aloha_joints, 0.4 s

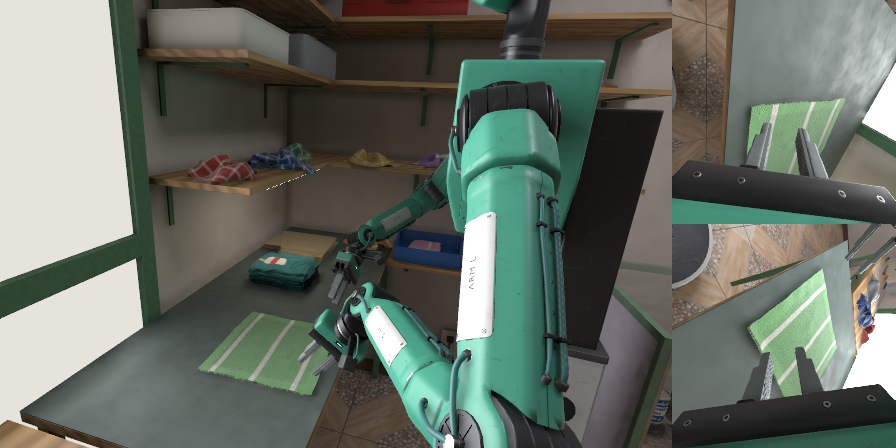R joints 29 47 -73 109 -108 32 -130, 421 -74 890, 11 74 -66, 9 66 75, 28. L joints -9 48 -49 129 -12 -65 -15, 363 218 888, 61 -4 -79, 79 12 60, 30. Torso joints 824. Base. Camera 107 832 1387, 32 -90 -28, -94 -35 5
[-0.149, 0.841, -0.850, 2.248, -0.203, -1.140, -0.265, 0.27, 0.504, 0.828, -1.267, 1.895, -1.889, 0.552, -2.263, 0.25, 0.824, 0.000, 0.000, 0.000]

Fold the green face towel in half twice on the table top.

[-0.103, 0.846, -0.840, 2.258, -0.104, -1.175, -0.300, 0.27, 0.492, 0.834, -1.252, 1.911, -1.911, 0.532, -2.224, 0.28, 0.825, 0.000, 0.000, 0.000]
